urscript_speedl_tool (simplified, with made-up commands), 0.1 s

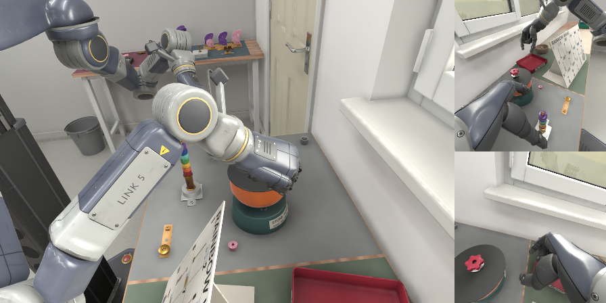R 57 341 383, 5 93 37, 99 0 -13, 29, tips 15 16 124, 15 77 125, 7 44 74, -10 40 66, -21 39 59. L -138 357 627, -30 87 -39, -80 -1 60, 96, tips 15 12 123, 24 -106 124, 6 -106 125, -10 -40 66, -22 -39 60. Base. Camera 585, -5 58 81, 100 8 0

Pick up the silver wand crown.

right: speedl(in_tool([0.000, 0.000, 0.000, 0.00, 0.00, 0.00]), a=5)
right: rq_move(178)
right: set_thumb([0.000, 0.000, 0.000])
right: set_index([0.000, 0.000, 0.000])
right: set_middle([0.000, 0.000, 0.000])
right: set_ring([0.000, 0.000, 0.000])
right: set_little([0.000, 0.000, 0.000])
left: speedl(in_tool([-0.062, -0.027, -0.009, 0.12, -0.04, -0.23]), a=5)
left: rq_move(0)
left: set_thumb([0.000, -0.017, 0.012])
left: set_index([-0.001, 0.031, 0.006])
left: set_middle([-0.001, 0.019, 0.003])
left: set_ring([0.000, 0.000, 0.000])
left: set_little([0.000, 0.000, 0.000])
set_base([0.000, 0.000, 0.00])
